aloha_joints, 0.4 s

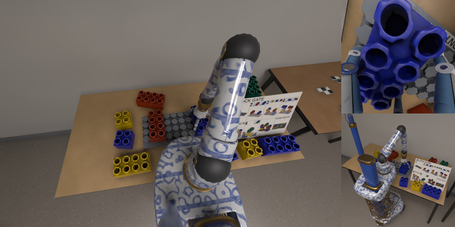R joints 22 45 5 127 -21 9 -88, 389 -100 60, 0 1 -100, -1 100 1, 142, tips 0 -85 145, 71 41 147, -70 41 147. Torso joints 571. Base. Head -8 60. Camera 6 142 859, 50 -7 -87, -14 -99 0
[0.378, 0.778, 0.085, 2.224, -0.360, 0.150, -1.538, 1.00, 0.000, -0.085, 0.145, 0.071, 0.041, 0.147, -0.070, 0.041, 0.147, 0.571, 0.000, 0.000, 0.000, -0.141, 1.046]

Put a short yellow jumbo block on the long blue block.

[0.453, 0.632, 0.159, 2.268, -0.342, 0.264, -1.557, 1.00, 0.000, -0.082, 0.147, 0.071, 0.041, 0.147, -0.070, 0.041, 0.147, 0.571, 0.000, 0.000, 0.000, -0.142, 1.046]
